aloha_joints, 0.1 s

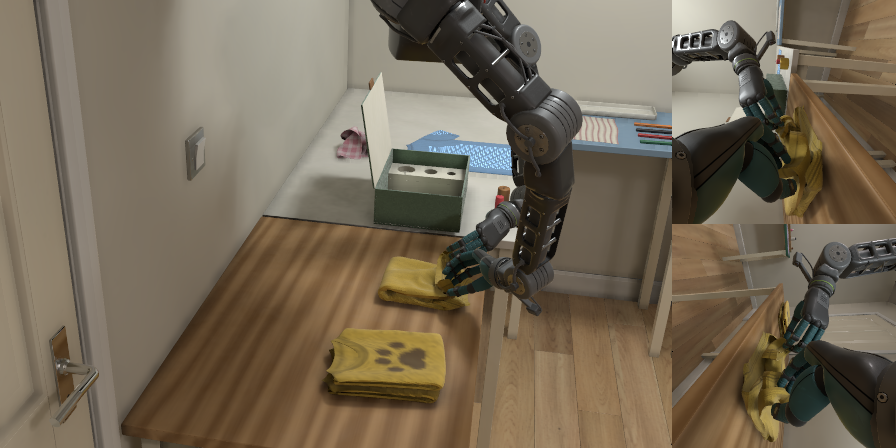R joints -46 17 -52 59 18 58 -89, -88 -51 55, 80 5 -60, 8 98 19, 23, tips 15 28 124, 21 65 126, 4 66 125, -13 66 122. L joints -56 15 -29 66 -15 53 -71, -84 86 55, 79 -13 -61, 2 98 -17, 23, tips 15 -28 124, 21 -66 126, 4 -66 125, -12 -66 122. Torso joints 633. Base. Camera -72 1683 965, 14 -89 -44, -99 -16 2
[-0.971, 0.255, -0.507, 1.144, -0.254, 0.928, -1.243, 0.24, 0.015, -0.028, 0.124, 0.021, -0.066, 0.126, 0.004, -0.066, 0.125, -0.012, -0.066, 0.122, -0.807, 0.297, -0.905, 1.032, 0.306, 1.011, -1.556, 0.24, 0.015, 0.028, 0.124, 0.021, 0.065, 0.126, 0.004, 0.066, 0.125, -0.013, 0.066, 0.122, 0.633, 0.000, 0.000, 0.000]

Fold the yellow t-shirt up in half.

[-0.971, 0.255, -0.507, 1.144, -0.254, 0.928, -1.243, 0.24, 0.015, -0.028, 0.124, 0.021, -0.066, 0.126, 0.004, -0.066, 0.125, -0.012, -0.065, 0.122, -0.807, 0.297, -0.905, 1.032, 0.306, 1.011, -1.556, 0.23, 0.015, 0.028, 0.124, 0.021, 0.065, 0.126, 0.004, 0.065, 0.125, -0.013, 0.066, 0.122, 0.633, 0.000, 0.000, 0.000]
